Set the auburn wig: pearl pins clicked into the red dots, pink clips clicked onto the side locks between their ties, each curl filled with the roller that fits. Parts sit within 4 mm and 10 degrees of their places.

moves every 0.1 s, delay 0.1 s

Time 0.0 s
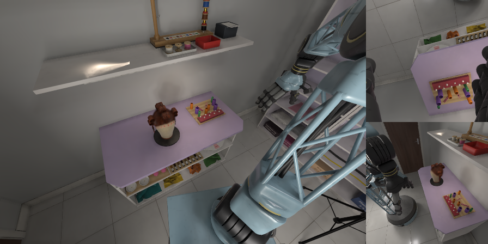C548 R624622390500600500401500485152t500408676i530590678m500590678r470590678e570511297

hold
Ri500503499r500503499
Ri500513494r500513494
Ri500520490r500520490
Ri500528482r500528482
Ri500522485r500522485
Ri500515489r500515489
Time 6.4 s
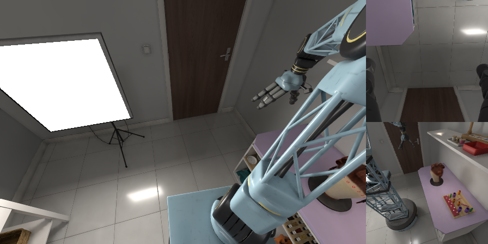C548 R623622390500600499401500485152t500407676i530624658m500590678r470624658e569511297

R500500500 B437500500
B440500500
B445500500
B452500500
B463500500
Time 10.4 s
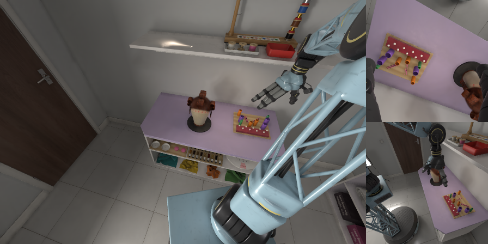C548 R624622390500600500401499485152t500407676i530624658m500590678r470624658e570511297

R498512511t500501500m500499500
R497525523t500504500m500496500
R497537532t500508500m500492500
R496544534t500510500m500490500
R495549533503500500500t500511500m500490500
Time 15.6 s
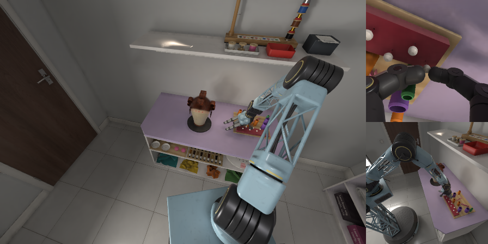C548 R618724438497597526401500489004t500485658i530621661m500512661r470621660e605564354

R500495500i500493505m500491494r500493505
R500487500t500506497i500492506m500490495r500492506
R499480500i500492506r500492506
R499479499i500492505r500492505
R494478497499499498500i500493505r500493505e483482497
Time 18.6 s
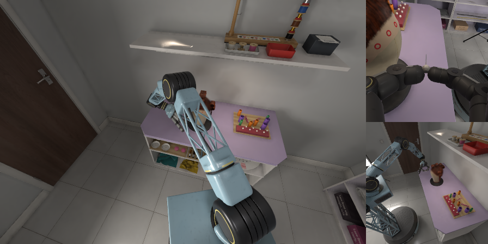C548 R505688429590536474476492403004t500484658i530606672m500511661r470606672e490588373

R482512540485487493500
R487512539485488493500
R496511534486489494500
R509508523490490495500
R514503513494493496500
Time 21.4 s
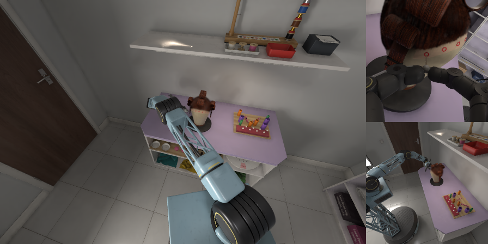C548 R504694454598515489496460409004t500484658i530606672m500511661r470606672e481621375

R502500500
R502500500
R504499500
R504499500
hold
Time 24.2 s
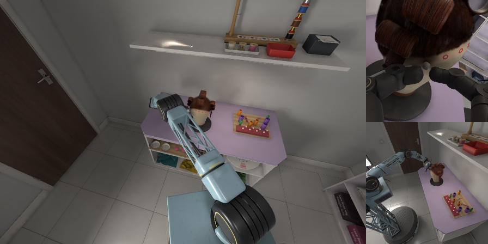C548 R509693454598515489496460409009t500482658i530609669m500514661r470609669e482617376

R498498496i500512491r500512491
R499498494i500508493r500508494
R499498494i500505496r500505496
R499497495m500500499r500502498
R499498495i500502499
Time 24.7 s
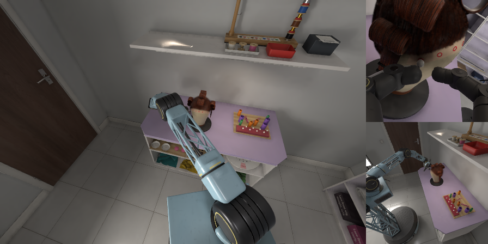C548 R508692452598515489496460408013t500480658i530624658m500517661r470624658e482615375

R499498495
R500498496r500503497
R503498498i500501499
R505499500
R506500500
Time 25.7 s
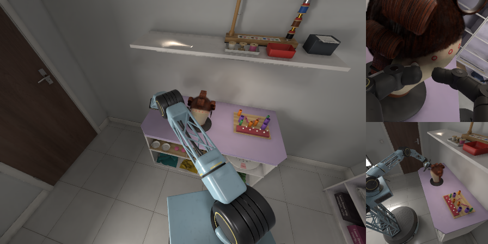C548 R511691450598515490497460409012t500481657i530623658m500517660r470622659e482610375

hold
hold
R495499494501502500500t500499502
R486499486502504501500t500499503
R486497473506508503500t500500501
R491494462510513505500
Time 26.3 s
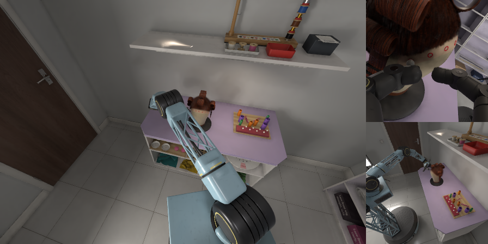C548 R508691447598516488495461408013t500480658i530623658m500517660r470622659e481609374

R500492452513518507500
R506491447513521507500
R511491445513522507500
R514491444513522508500
R517490445513523507500
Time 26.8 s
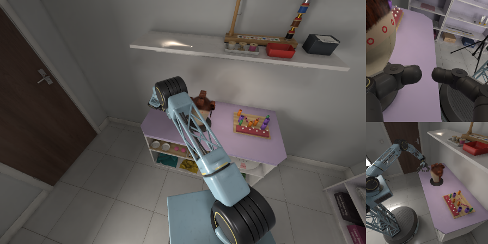C548 R508688421588531465470481407013t500480659i530623658m500517660r470622659e486588370

R518490445512524507500
R521491446512524506500t500500499
R525491447512524506500
R531493450512525505500
R538495456511525504500
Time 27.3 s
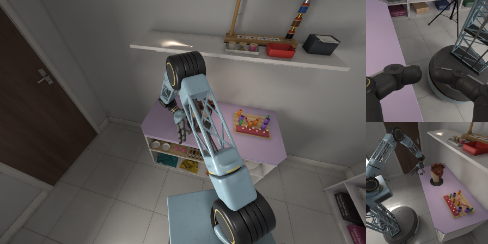C548 R518684391565551443435497424013t500481658i530623658m500517660r470622659e501559362

R548500473511524504500
R556505491511524503500
R559509508511524502500e542491503
R558511519512524501500e539498507
R555511525512523500500e539503509
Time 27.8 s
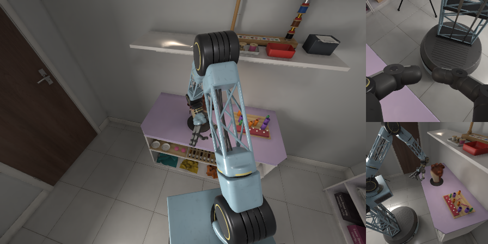C548 R543686380534567434409506459013t500481658i530623658m500517660r470622659e523546358

R554512528512522499500e538506509
R552513530513522498500e536507508
R550513530513522498500e534508508
R549513530513522497500
R549513531514522496500
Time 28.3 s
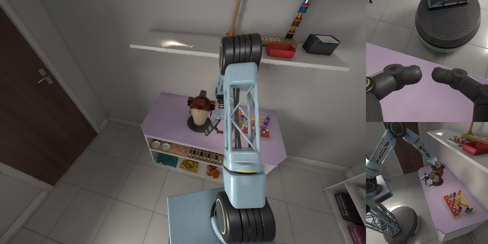C548 R572693395508581442401512504013t500481658i530623658m500517660r470622659e544549363

R548514531514521496500
R547514530515520495500
R545516531515520495500
R544516531516520495500e522509503
R544518530516520494500
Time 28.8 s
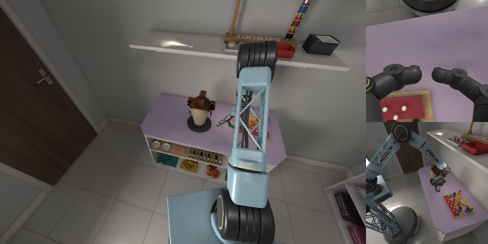C548 R597701412495593463412514546013t500481658i530623658m500517660r470622659e560555366

R542519529517519494500
R538519527516517494500
R532519523514514495500
R521520517512511496500
R513518511510509496500
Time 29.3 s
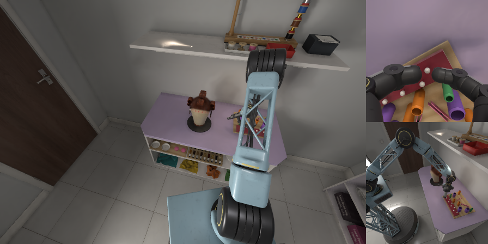C548 R619711428497600491435505576013t500481658i530623658m500517660r470622659e571562368

R505511505
hold
hold
R499500500
hold
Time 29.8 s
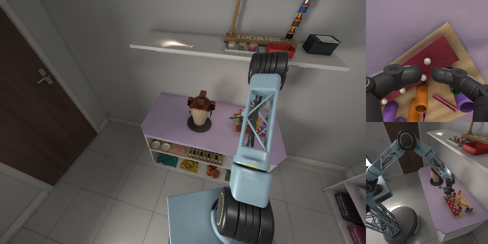C548 R623716431500600500441500581013t500481658i530623658m500517660r470622659e574563369

hold
R499500500
R498500500
hold
hold
hold
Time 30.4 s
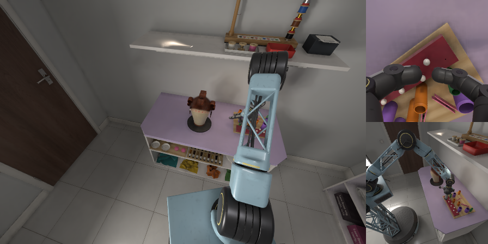C548 R623717431500600500441500581013t500481658i530623658m500517660r470622659e573563369

R500509501
R500518501
R500519501
R500514500
R500507499
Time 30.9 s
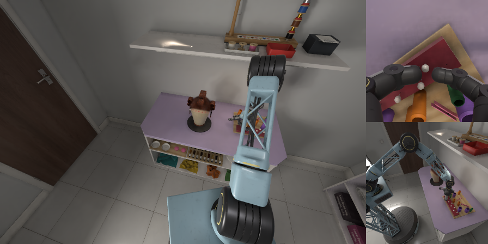C548 R623723431500600499441500581013t500481658i530623658m500517660r470622659e575567371

R501502500
hold
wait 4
R501499499
hold
hold
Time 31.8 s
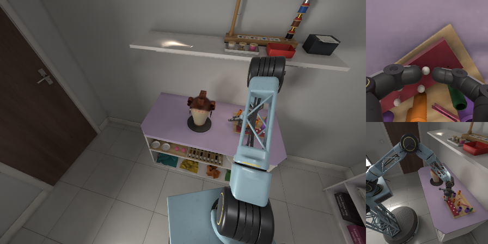C548 R623724431500600500441500581013t500481658i530623658m500517660r470622659e575568371

hold
Rt500502500m500499500r500503497
Rt500505500m500495500
hold
Rt500504500m500495500r500503497
Rt500504500m500495500
Rt500499500m500500501
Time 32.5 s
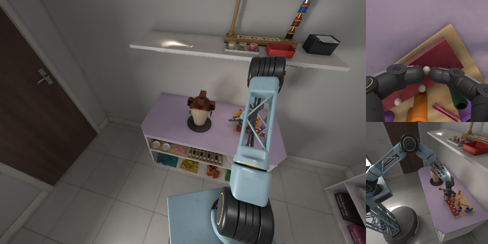C548 R623724431500600500441500581005t500485658i530623658m500512660r470621660e575568371

Rt500501499i500500499m500496498r500502498
Rt500503497i500497503m500493495r500499501
R500499500t500506496i500493506m500489494r500495504
R500491500t500506497i500492506m500490495r500493506
R500483500i500491507r500492506e494489495
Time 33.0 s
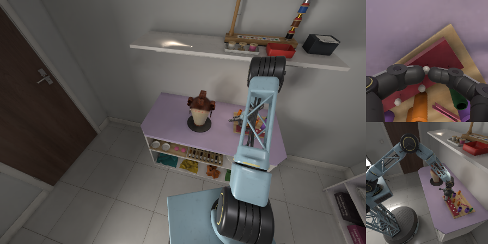C548 R623724431500600500441500581004t500484658i530619662m500512660r470619662e575568371

R499479500i500493505r500493505e493487494
R497479500501501500500i500493505r500495504e494486493
R492476499504503500500i500496503e491478488
R485473497507506499500i500496502
R475469495511509497500i500499500e478461476
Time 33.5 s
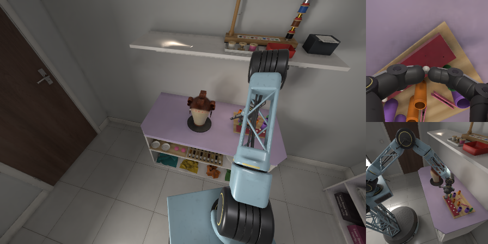C548 R622713431500600503443498582004t500484658i530609670m500511660r470608670e572560367

R467467494515512496500r500499500e475455468
R460465493518514496500e477453462
R457464491519515496500r500498501e481454458
R454465491519516496500r500494503e485459457
R453466491519516497500e489465458
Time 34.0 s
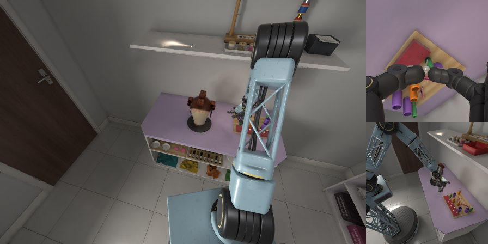C548 R604695428511595530462476589004t500484658i530602674m500511660r470607670e560536349

R452467491520516497500e489472463
R449466490520518496500r500495503e484475466
R447465489519517496500t500507496r500495502
R448468491518517496500
R448468491519517496500
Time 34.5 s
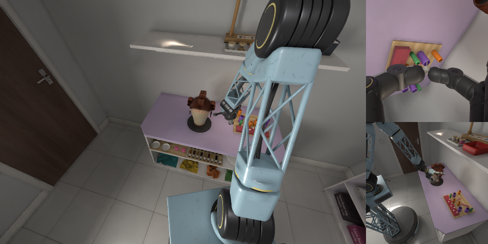C548 R578676424531578555487446583004t500485658i530602674m500511660r470599675e552521330

R446467490518517495500r500497501
R446467489518518495500
R445469489517518495500e464503501
R442478492516518495500
R440489497516518495500
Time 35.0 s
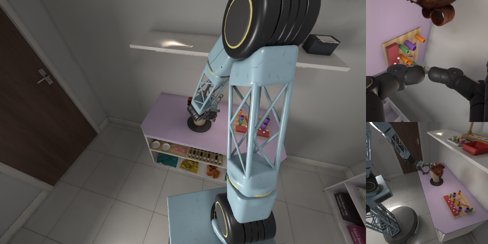C548 R550658417556553563506421561004t500485658i530602674m500512661r470595676e532518324

R445504507514515495500
R455516514511513495500
R462522517510512496500
R464524519510511496500
R466525520510511496500
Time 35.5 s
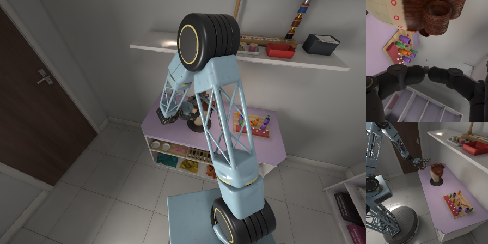C548 R524659420576534555514408537004t500485658i530602674m500512661r470594676e509534342

R468526521509511496500
R471526522509511495500e455552522
R472526522509510495500e448554513
R471526522509510496500e455555513
R476525524509510496500
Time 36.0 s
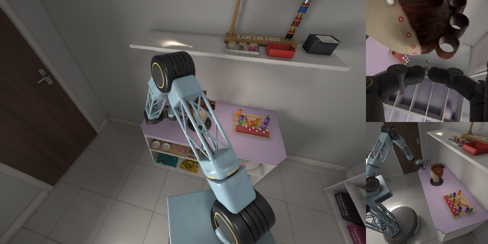C548 R508672431589518541512402518004t500485658i530602674m500512661r470594676e486562356

R482526525509509496500
R489524523508508496500
R501518519507507496500
R509511514505504497500
R507504507502501499500
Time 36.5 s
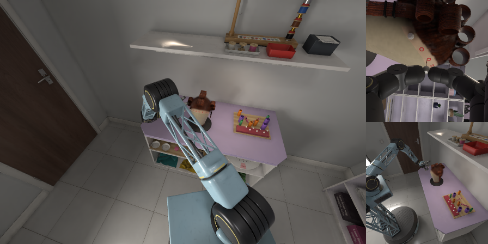C548 R500685443596506526506400501004t500485658i530602674m500512661r470594676e476591365

hold
R500499500
hold
hold
hold
R502500500
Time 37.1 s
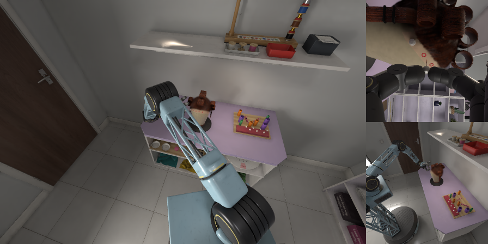C548 R501686445597505525505400499004t500485658i530602674m500512661r470594676e476594366

R503501501500500501500
R504502502
R504502502500499501500
R504501501500499501500
R504501501
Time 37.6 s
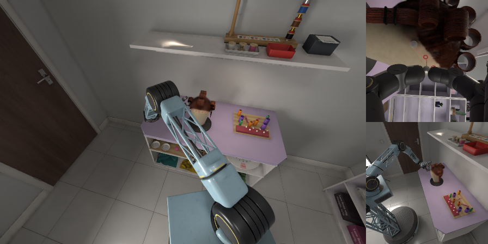C548 R503687445596506526506400499004t500485658i530602674m500512661r470594676e477593367

R504501502500500501500
R504501502
R504499501
hold
R502500500
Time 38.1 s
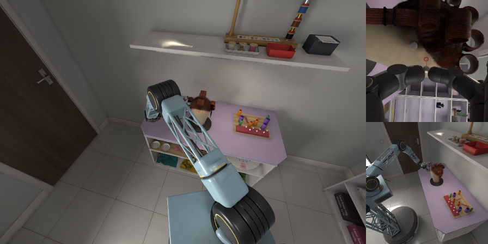C548 R505687446596507526507400499004t500485658i530602674m500512661r470594676e478592367

R502500500
R502500501
R502500501
R502500500
R502500500
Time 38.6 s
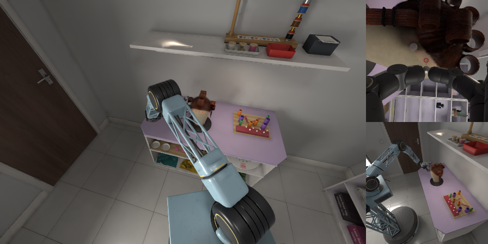C548 R506687446596507526507400499004t500485658i530602674m500512661r470594676e478592368

R503500501
R504500501
hold
R501500500
hold
